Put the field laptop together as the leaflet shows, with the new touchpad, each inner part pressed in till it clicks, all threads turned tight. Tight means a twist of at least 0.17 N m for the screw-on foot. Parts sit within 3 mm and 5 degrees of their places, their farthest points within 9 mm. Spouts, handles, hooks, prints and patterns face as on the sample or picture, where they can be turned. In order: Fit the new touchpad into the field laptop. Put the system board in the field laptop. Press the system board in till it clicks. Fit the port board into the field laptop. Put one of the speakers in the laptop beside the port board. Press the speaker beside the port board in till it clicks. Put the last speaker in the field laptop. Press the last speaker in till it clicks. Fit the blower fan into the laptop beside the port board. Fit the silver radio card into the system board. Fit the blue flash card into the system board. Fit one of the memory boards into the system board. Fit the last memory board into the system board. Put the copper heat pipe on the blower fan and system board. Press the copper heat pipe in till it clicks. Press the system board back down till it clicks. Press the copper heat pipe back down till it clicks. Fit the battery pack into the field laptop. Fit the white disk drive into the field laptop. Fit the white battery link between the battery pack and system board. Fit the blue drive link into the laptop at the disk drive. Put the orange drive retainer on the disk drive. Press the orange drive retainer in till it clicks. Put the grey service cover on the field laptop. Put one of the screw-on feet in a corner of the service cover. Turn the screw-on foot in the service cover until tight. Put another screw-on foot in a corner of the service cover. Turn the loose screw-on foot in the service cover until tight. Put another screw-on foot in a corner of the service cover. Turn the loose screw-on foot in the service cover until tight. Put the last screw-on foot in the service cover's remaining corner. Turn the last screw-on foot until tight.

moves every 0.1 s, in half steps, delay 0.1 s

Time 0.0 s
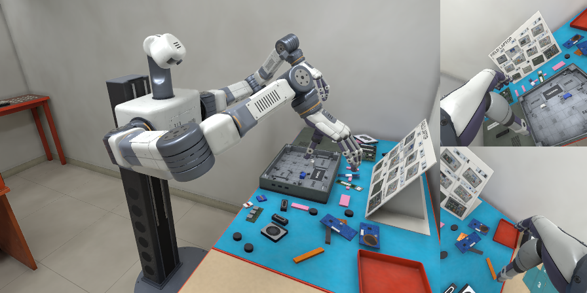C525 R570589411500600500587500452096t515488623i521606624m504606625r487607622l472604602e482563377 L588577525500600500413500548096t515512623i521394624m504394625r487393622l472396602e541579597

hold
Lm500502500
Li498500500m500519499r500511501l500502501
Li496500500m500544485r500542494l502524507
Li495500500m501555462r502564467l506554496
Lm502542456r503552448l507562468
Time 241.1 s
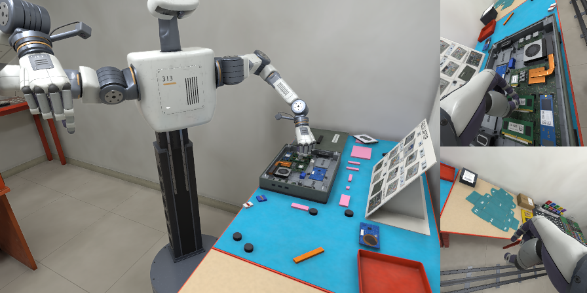C525 R424546381500600500558500418015t515525625i515568625m506543574r490541566l478539560e341530434 L585647528500600500498500600000t515460623i517447624m507457571r490459561l479460556e547553606

Lt502490497i501507497m500500499r500500502l500500501
L500508500t503479491i503518491m500500497r500500498l500499498
L500514500t505468483i506528483l501500497
L500518500t505467482i506529482m500500497l501499498
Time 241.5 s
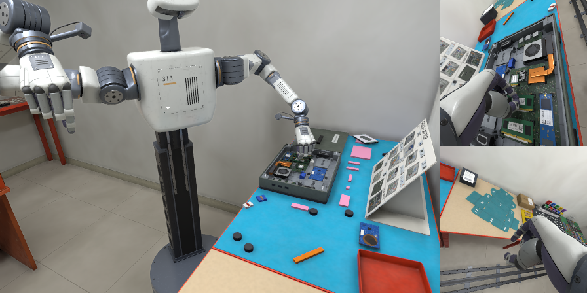C525 R424546381500600500558500418015t515525625i515568625m506543574r490541566l478539560e341530434 L585647529500600500498500600000t515458622i517449623m507456571r490459563l479460557e547553606

L501522497t505468483m500500497r500500497l500499498
L501526497t505469484i506527483m500500497l500500498
L502530499t505472486i505524486m500500497r499500497l500500498
Lt505475488i504521488m500500497r499499497l500499498
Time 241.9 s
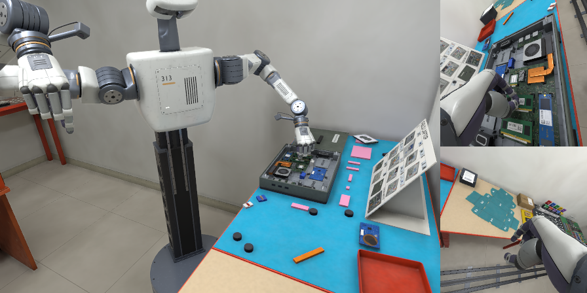C525 R423546381500600500558500418015t515525625i515568625m506543574r490541566l478539560e341530434 L584648529501600500498500600000t513458622i517450623m507456568r491459559l479460554e547553606

Lt505478490i504518490m500500497l500499498
Lt504480492i503516492m500500497l500499498
Lt504481493i503515493m500499498r500499499
Lt504482493m500499498
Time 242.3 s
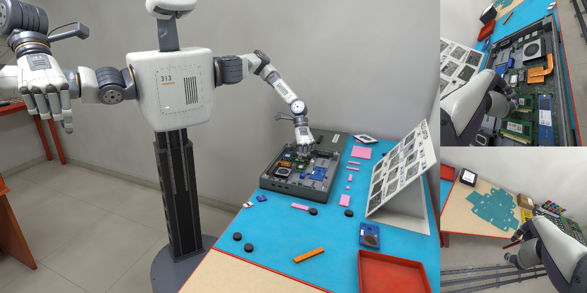C525 R423547381500600500558500418015t515525625i515568625m506543574r490541566l478539560e341530434 L584648528501600500498500600000t513458622i517450623m507456564r490459557l478459552e548553606

L504528498t504485494i502512494m500499500r500499500
L504524498t503497499i501500499m500500503r500500502l501501503
L502518499t502511502i499487502m500501506r500502506l501503505e493512503
L502510499t502516502i498483502m500501509r500501505l500502504e491510504
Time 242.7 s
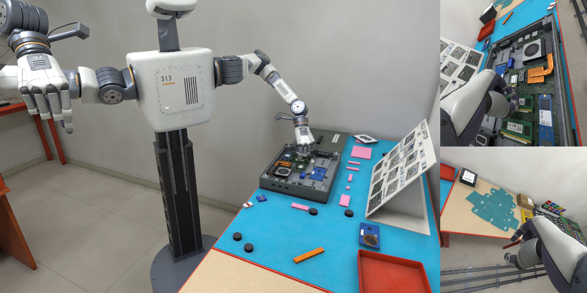C525 R423546381500600500558500418015t515525625i515568625m506543574r490541566l478539560e341530434 L584648528501600500498500600000t514459622i517448623m507455566r490459559l479460554e547553606

L500498500t502518503i498483503l500501503e489504505
L499482503t501520503i497484503m499500505r500500502
L494474501500502500500t501517502i498489502r500500502l501500502
L485470496500510500500t500505500i500499500r500500502
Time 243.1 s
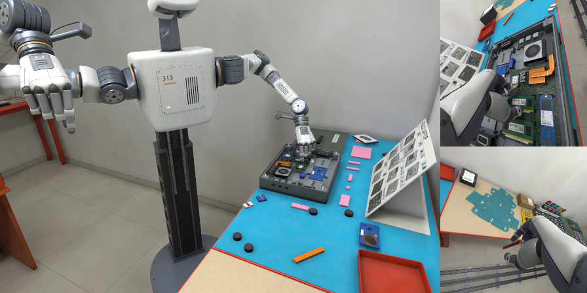C525 R424546381500600500558500418015t515525625i515568625m506543574r490541566l478539560e341530434 L584645528500600500499500600021t515479625i515429626m506456574r490459563l478461557e546552607

L473480488500522500500t499497500r500500502l500500502
L464492483500530500500t499494499i500503499r500500502l500500502
L461500480500536500500t500495500
L456504480500538500500
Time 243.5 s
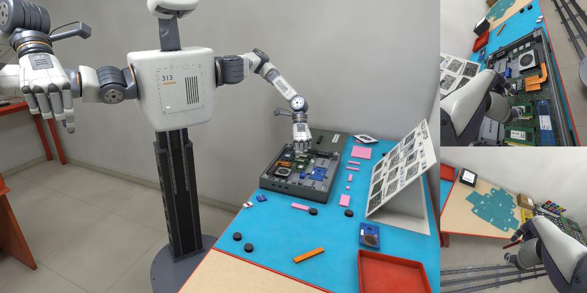C525 R424546381500600500558500418015t515525625i515568625m506543574r490541566l478539560e341530434 L579643526500600500513500599017t515476624i515431625m506456574r490459565l478461559e546551607

L456504480500538500500t500499500
L456504480500538500500
L462502482500534500500
L469502485498528501500
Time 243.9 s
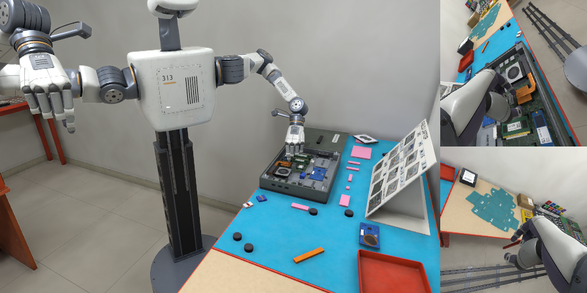C525 R424546381500600500558500418015t515525625i515568625m506543574r490541566l478539560e341529434 L571643522501600500538500593015t515474624i515432625m506456574r490459565l478461560e550552605

L478502490499518503500
hold
L497500499500502500500
hold
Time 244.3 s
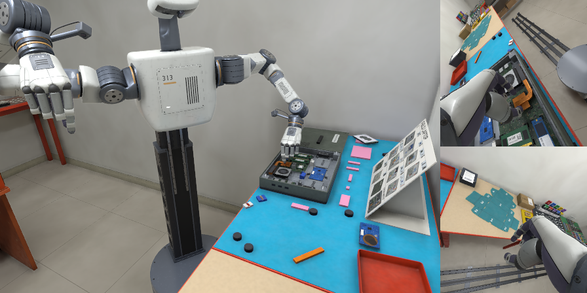C525 R424546381500600500558500418015t515525625i515568625m506543574r490541566l478539560e341530434 L567643520500600500547500588016t515474624i515432625m506456574r490459565l478461560e553552603

hold
L500506500
L500510500
L500516500
L500518500502500499500
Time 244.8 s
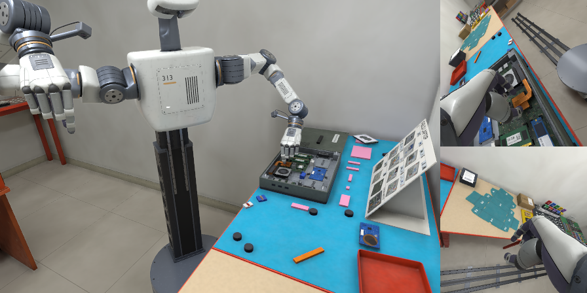C525 R424546381500600500558500418015t515525625i515568625m506543574r490541566l478539560e341530434 L567645520500600500547500588016t515474624i515432625m506456574r490459565l478461560e554553602

L500518500
L500514500e503512497
L500508500e499512498
Le498504501
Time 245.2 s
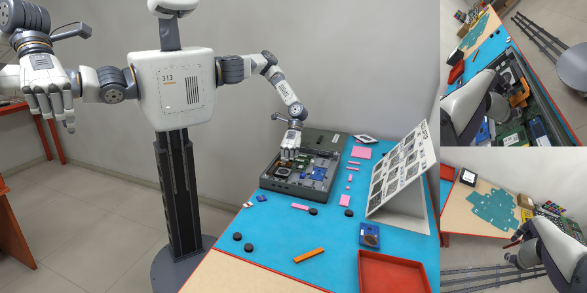C525 R424546381500600500558500418015t515525625i515568625m506543574r490541566l478539560e341530434 L567647520501600500547499588016t515475624i515432625m506456574r490459565l478461560e554554602

Lt500499500i500501500
Lt501492499i501507499m500501499r500500499l501500499
Lt501486497i502513497m500500497r500500497l501500497
Lt501485496i502514496
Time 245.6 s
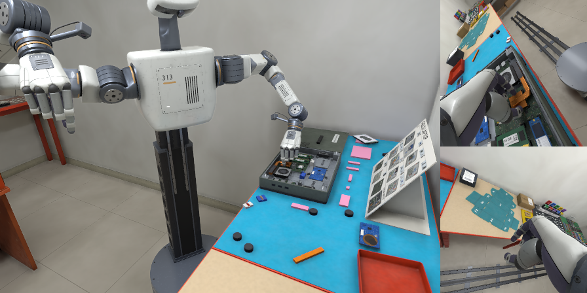C525 R424546381500600500558500418015t515525625i515568625m506543574r490541566l478539560e341529434 L567647520501600500547499588011t515472624i516435625m506457573r490459564l479461558e555554602

L501504502501500502500m500500497r500500497l501500497
Lt501488497i501511497m500500497r500500497l501500497
Li501510497m500500497
Lt501489497m500500497r500500497l500500498
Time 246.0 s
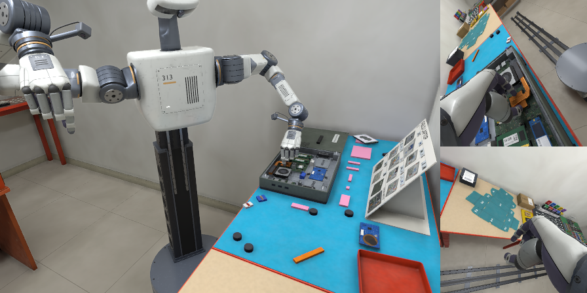C525 R424546381500600500558500418015t515525625i515568625m506543574r490541566l478539560e340529434 L567647520500600501547500588011t515472624i515435625m506456569r490459561l479461555e555554602

Lm500500497l500500498
Li501510498m500500497r500499497
Lm500500497l500499498
hold
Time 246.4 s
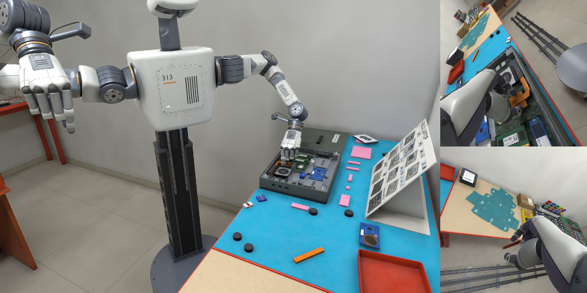C525 R424546381500600500558500418015t515525625i515568625m506543574r490541566l478539560e340529434 L567647520500600500548500588011t515472624i515435625m506456565r490459558l479461553e555554602

Lm500499498r499499498
hold
Li501509497r500499499l500499499
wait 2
L500500500
L500498500
L500498500500504500500
L500498500500508500500
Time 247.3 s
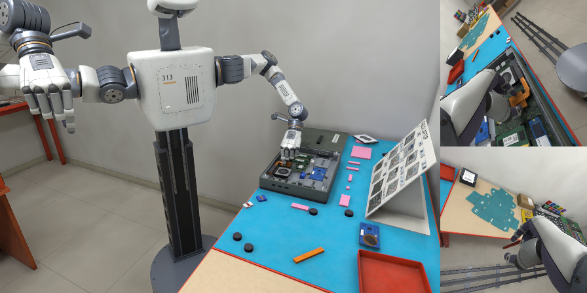C525 R424546381500600500558500418015t515525625i515568625m506543574r490541566l478539560e341529434 L567647520500600501548499588012t515472624i515434625m506455563r490458556l478459551e555554602

hold
hold
L500502500
L500504500
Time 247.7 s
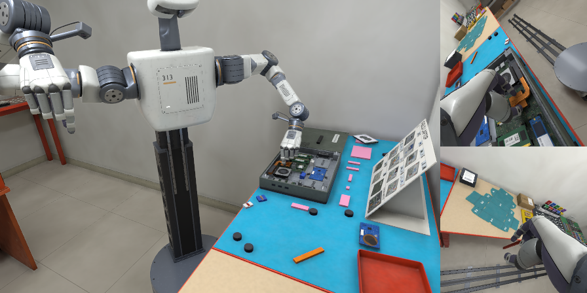C525 R424546381500600500558500418015t515525625i515568625m506543574r490541566l478539560e341529434 L567647520500600501550499586012t515472624i515434625m506455563r490458556l478459551e555554601

L500504500
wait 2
L500502500500502500500
L500502500500504500500
L500504500
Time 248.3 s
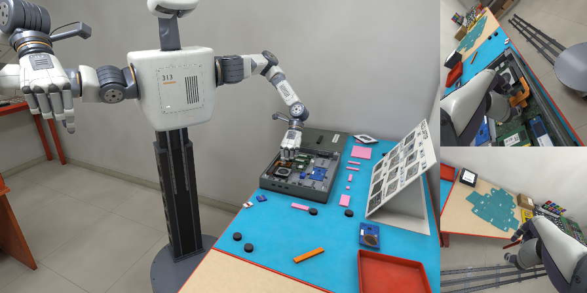C525 R424546381500600500558500418015t515525625i515568625m506543574r490541566l478539560e341529434 L567647520500600501551500586012t515472624i515434625m506455563r490458556l478459551e556554601

L500508500
L501514502
L501518502
L501518502
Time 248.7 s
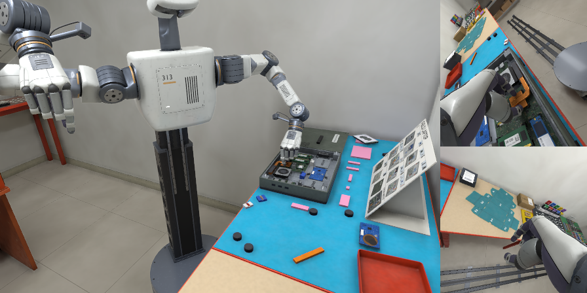C525 R423546381500600500558500418015t515525625i515568625m506543574r490541566l478539560e340529434 L567647520500600500552500585012t516472624i515435625m506455563r490458556l478459551e556554601

hold
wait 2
L501512502t500489498r499499500l500499500
L501506502t500495499i501503500m500500502r500500502l500500501
L501502502t499505500i500493501m500503504r500502506l501501503
